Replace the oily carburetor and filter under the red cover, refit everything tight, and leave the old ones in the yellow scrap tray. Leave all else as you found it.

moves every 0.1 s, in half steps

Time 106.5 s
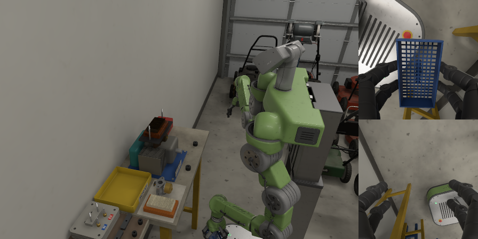C531 R599733649500600500587500450100t518442647i518558647m482558647r482442646e601695576 L548815479500600499404500471058t518537647i518463646m482463646r482537646e595727424

R501454498e500454500 L500454500e500454500
R499452498e500454500 L500454500e500456500
R499454498e500456500 L500456500e500456500
R501456498e500458500 L501458498e500456500
R501458498e500458500 L501460498e500456500
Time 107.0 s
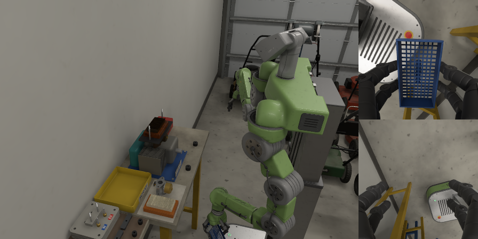C531 R599721649500600500587500450100t518442647i518558647m482558647r482442646e600683576 L548804479500600499404500471058t518537647i518463646m482463646r482537646e595715424

R501454498e500456500 L501456498e500456500
R501454498e500456500 L500454500e500456500
R501456498e500456500 L500456500e500456500
R501454498e500456500 L498456499e500456500
R501454498e500456500 L501456498e502456501
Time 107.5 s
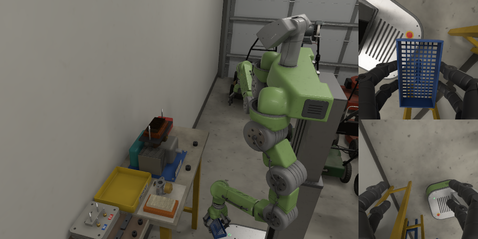C531 R599711649500600500587500450100t518442647i518558647m482558647r482442646e601672576 L548793479500600499404500471058t518537647i518463646m482463646r482537646e595704424

R500454500e499456502 L501454498e502456501
R501456498e500456500 L501456498e500456500
R499456498e500456500 L498456499e500456500
R499454498e500456500 L500456500e500456500
R501454498e500456500 L501456498e500456500
